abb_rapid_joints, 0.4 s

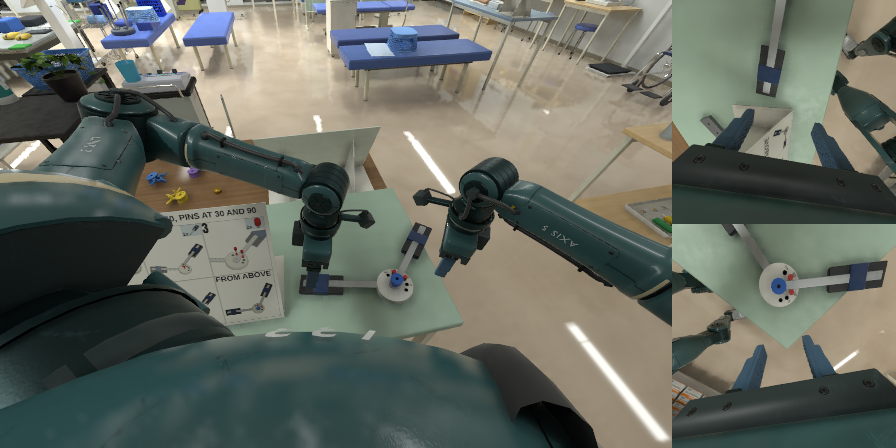R joints 72 12 -83 82 -108 90 152, 467 2 195, 0 0 -100, 99 14 0, 51. L joints 80 57 -101 128 76 -88 14, 318 232 193, -8 14 -99, -86 -51 -1, 80. Torso joints 482. Base. Head 31 49. Camera 96 41 647, 56 34 -75, 52 -85 0
T_ROB_R: MoveAbsJ [72.4,11.7,-83.4,82.4,-107.6,90.5,151.8], vmax, fine, tool0;
T_ROB_R: g_MoveTo 50.5;
T_ROB_L: MoveAbsJ [80.5,57.1,-100.8,128.4,75.9,-87.7,13.8], vmax, fine, tool0;
T_ROB_L: g_MoveTo 79.9;
Set_torso [481.5];
Set_base [0.0,0.0,0.0];
Set_head [31.4,48.7];

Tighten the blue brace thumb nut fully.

Stop;
